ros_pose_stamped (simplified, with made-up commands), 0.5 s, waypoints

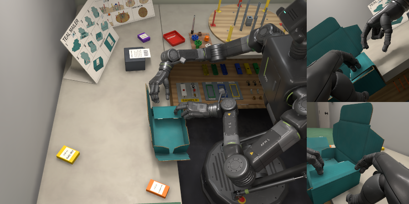R 544 -84 838, -11 65 -75, 75 55 36, 58, tips 15 10 125, 24 84 125, 7 83 126, -10 40 66, -22 39 59. L 451 5 822, 51 -18 -84, -84 11 -53, 56, tips 15 -12 124, 23 -82 125, 7 -82 126, -10 -40 66, -22 -39 60. Base. Camera 664 887 1922, -5 -66 -75, -100 5 2
right_pose: {position: {x: 0.5439, y: -0.0842, z: 0.8378}, orientation: {x: -0.372, y: -0.859, z: -0.294, w: 0.192}}
right_gripper: {position: 0.0582}
right_thumb: {thumb_x: 0.0150, thumb_y: 0.0102, thumb_z: 0.1248}
right_index: {index_x: 0.0239, index_y: 0.0835, index_z: 0.1255}
right_middle: {middle_x: 0.0065, middle_y: 0.0834, middle_z: 0.1255}
right_ring: {ring_x: -0.0097, ring_y: 0.0403, ring_z: 0.0663}
right_little: {little_x: -0.0217, little_y: 0.0395, little_z: 0.0593}
left_pose: {position: {x: 0.4512, y: 0.0048, z: 0.8223}, orientation: {x: -0.623, y: 0.731, z: -0.242, w: 0.142}}
left_gripper: {position: 0.0555}
left_thumb: {thumb_x: 0.0146, thumb_y: -0.0115, thumb_z: 0.1243}
left_index: {index_x: 0.0234, index_y: -0.0818, index_z: 0.1251}
left_middle: {middle_x: 0.0067, middle_y: -0.0823, middle_z: 0.1261}
left_ring: {ring_x: -0.0098, ring_y: -0.0404, ring_z: 0.0660}
left_little: {little_x: -0.0215, little_y: -0.0388, little_z: 0.0596}
base: {forward: 0.0000, left: 0.0000, turn_left: 0.000}

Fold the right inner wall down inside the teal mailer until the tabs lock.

right_pose: {position: {x: 0.5366, y: -0.0707, z: 0.8405}, orientation: {x: -0.229, y: -0.928, z: -0.284, w: 0.072}}
right_gripper: {position: 0.0597}
right_thumb: {thumb_x: 0.0152, thumb_y: 0.0103, thumb_z: 0.1248}
right_index: {index_x: 0.0238, index_y: 0.0837, index_z: 0.1255}
right_middle: {middle_x: 0.0065, middle_y: 0.0838, middle_z: 0.1255}
right_ring: {ring_x: -0.0097, ring_y: 0.0396, ring_z: 0.0658}
right_little: {little_x: -0.0213, little_y: 0.0395, little_z: 0.0586}
left_pose: {position: {x: 0.4510, y: 0.0042, z: 0.8217}, orientation: {x: -0.623, y: 0.731, z: -0.240, w: 0.140}}
left_gripper: {position: 0.0553}
left_thumb: {thumb_x: 0.0147, thumb_y: -0.0122, thumb_z: 0.1241}
left_index: {index_x: 0.0234, index_y: -0.0817, index_z: 0.1250}
left_middle: {middle_x: 0.0069, middle_y: -0.0802, middle_z: 0.1261}
left_ring: {ring_x: -0.0099, ring_y: -0.0404, ring_z: 0.0657}
left_little: {little_x: -0.0209, little_y: -0.0389, little_z: 0.0585}
base: {forward: 0.0001, left: -0.0001, turn_left: 0.000}
